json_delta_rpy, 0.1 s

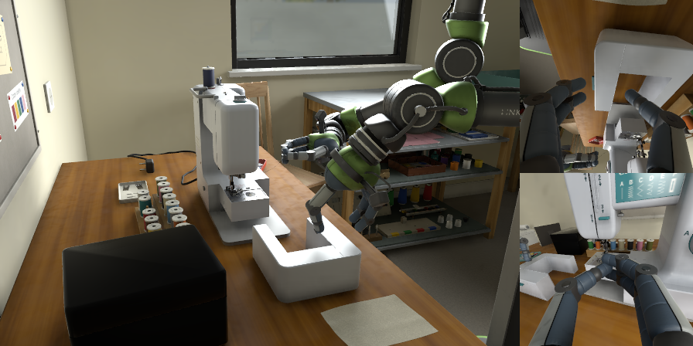R 498 -200 137, 89 46 -7, 46 -89 0, 0, tips 0 0 142, 12 2 145, -12 2 145. L 473 85 101, 4 -30 -95, 99 14 0, 55, tips 0 36 145, 12 -37 147, -12 -37 146. Base. Camera 721 726 433, -16 -93 -34, -99 17 0

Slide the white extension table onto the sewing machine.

{"left": {"position": {"x": 0.0, "y": 0.4, "z": -8.7}, "rotation": {"roll": 0.0, "pitch": -0.4, "yaw": 0.0}, "grip": 0.48, "index": {"index_x": 0.0, "index_y": -1.1, "index_z": 0.0}, "middle": {"middle_x": 0.0, "middle_y": -1.1, "middle_z": 0.0}}}
